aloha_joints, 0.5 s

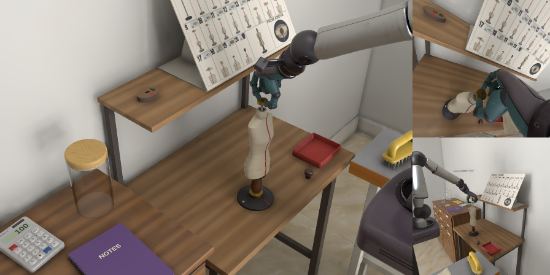R joints 8 4 18 115 -32 30 54, 506 38 334, 3 7 -100, 94 -34 0, 13, tips 17 27 107, 18 65 108, 6 44 65, -10 41 58, -22 41 52. Torso joints 665. Base. Camera -146 976 1070, 54 -59 -60, -74 -67 0
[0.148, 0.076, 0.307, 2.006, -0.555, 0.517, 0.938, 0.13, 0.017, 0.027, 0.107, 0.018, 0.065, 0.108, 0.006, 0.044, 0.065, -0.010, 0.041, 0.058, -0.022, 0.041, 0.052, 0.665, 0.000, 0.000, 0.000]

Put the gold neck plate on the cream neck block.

[0.129, 0.111, 0.292, 2.035, -0.639, 0.469, 1.026, 0.00, 0.017, 0.029, 0.106, 0.018, 0.061, 0.106, 0.006, 0.045, 0.065, -0.010, 0.042, 0.058, -0.021, 0.041, 0.053, 0.665, 0.000, 0.000, 0.000]
